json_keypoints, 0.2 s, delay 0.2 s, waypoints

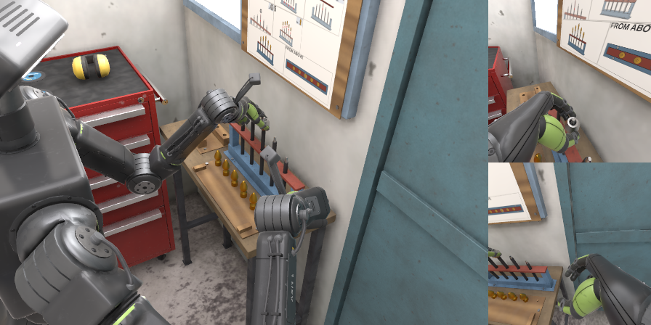R 476 -137 239, 12 67 -74, 98 -18 0, 40, tips 15 19 124, 24 75 125, 6 74 125, -10 40 66, -22 39 60. L 596 183 228, 67 -16 -72, -24 -97 -1, 24, tips 15 -27 124, 24 -64 126, 6 -66 125, -10 -43 56, -22 -42 51. Base. Camera 78 -614 818, 39 69 -61, 87 -49 1
{"right": {"points": [461.1, -217.3, 326.8, 446.2, -131.8, 238.6, 505.5, -142.8, 238.6], "thumb": [15.5, 18.9, 124.2], "index": [23.9, 74.5, 124.9], "middle": [6.3, 74.0, 124.8], "ring": [-9.7, 40.2, 66.1], "little": [-21.6, 38.6, 59.8]}, "left": {"points": [515.0, 202.5, 314.7, 590.3, 161.9, 227.8, 600.9, 204.2, 228.1], "thumb": [14.7, -26.6, 124.4], "index": [23.9, -64.4, 125.7], "middle": [6.3, -66.0, 125.2], "ring": [-10.0, -42.9, 56.0], "little": [-22.0, -41.8, 50.8]}, "base": [0.0, 0.0, 0.000]}

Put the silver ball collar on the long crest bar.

{"right": {"points": [461.2, -217.2, 326.9, 445.9, -131.7, 238.7, 505.9, -142.8, 238.6], "thumb": [15.6, 18.8, 124.3], "index": [23.9, 74.6, 124.9], "middle": [6.3, 74.0, 124.7], "ring": [-9.7, 40.2, 66.2], "little": [-21.4, 38.6, 59.9]}, "left": {"points": [514.7, 202.5, 265.7, 591.7, 168.8, 178.8, 598.8, 197.0, 179.0], "thumb": [16.4, -41.6, 120.4], "index": [23.1, -56.9, 123.6], "middle": [6.0, -61.3, 123.3], "ring": [-10.2, -42.4, 55.9], "little": [-21.3, -41.0, 51.3]}, "base": [0.2, 0.2, 0.000]}
